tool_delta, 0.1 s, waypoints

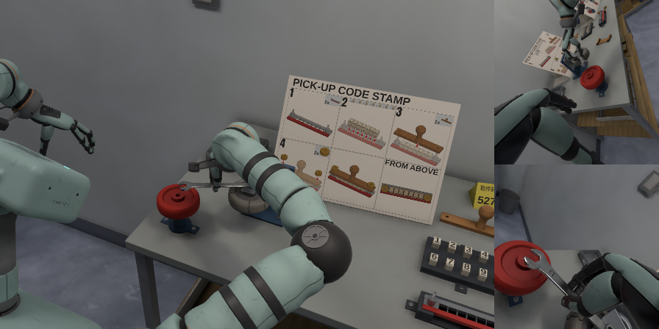R -50 695 850, -10 100 1, -16 -3 99, 9, tips 13 29 104, 18 51 105, 4 50 106. L -373 626 864, 0 100 -1, -96 0 -27, 81, tips 13 10 103, 18 -89 104, 3 -90 105. Base. Camera 1682, 2 60 80, 100 -3 0

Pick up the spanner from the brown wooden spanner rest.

R500502500499500501491t500509497i500495498m500497499 L500500500t500500500i500500500 B499500500
